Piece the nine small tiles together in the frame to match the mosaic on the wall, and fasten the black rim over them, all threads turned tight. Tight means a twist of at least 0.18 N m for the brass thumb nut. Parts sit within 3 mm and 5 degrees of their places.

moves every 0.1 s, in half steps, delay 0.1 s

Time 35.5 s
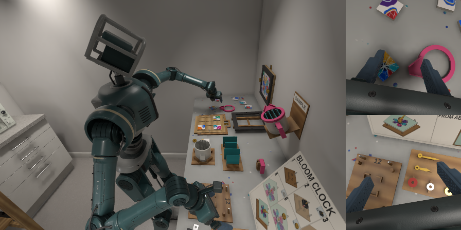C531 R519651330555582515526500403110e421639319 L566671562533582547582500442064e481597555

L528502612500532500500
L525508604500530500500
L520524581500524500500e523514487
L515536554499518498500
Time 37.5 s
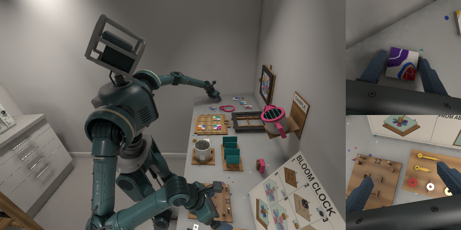C531 R519651330555582515526500403110e421640319 L574686594546582534559500419057e488606550

hold
hold
hold
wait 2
L500470500500500500497
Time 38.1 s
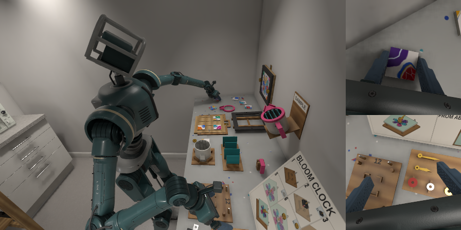C531 R519651330555582515526500403110e421640319 L574686594546582534559500419049e488606550

L500438500
L497430499500498500500
L494440490500496500500
L481464469500490500500
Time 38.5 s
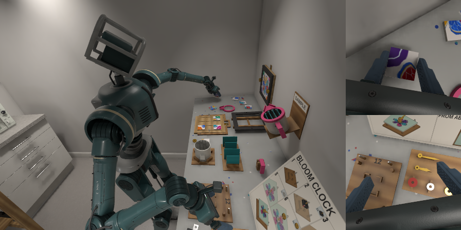C531 R519651330555582515526500403110e421640319 L574673593546582535560500420049e482598555

L465486445500484500500
L450498419500476500500
L439500402500470500500
L433502393500468500500
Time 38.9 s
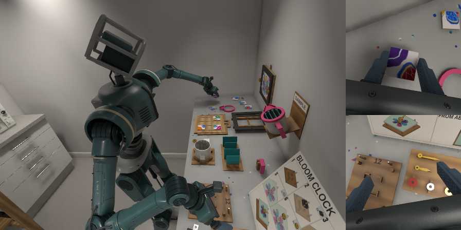C531 R519651330555582515526500403110e421640319 L565671580540582541571501429049e476594558

L431502392498466501500
L429504388498466501500
L430504390500466500500
L429504388500466500500
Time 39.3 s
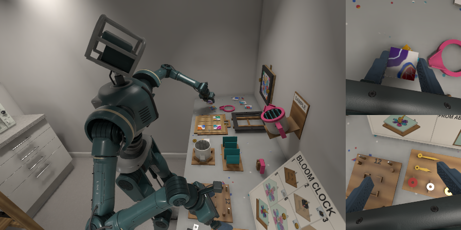C531 R519651330555582515526500403110e421640319 L549671556530582550586500449049e473592559

L430504390498466501500e534520484
L431506394499466503500
L435510399499468503500
L447524418499476503500
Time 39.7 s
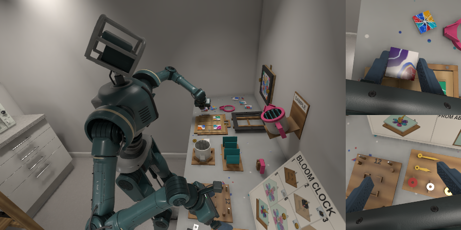C531 R519651330555582515526500403110e421639319 L534671533517581556596499472049e479597556

L464534443499484503500
L481530469499490503500
L494520490
L497510499
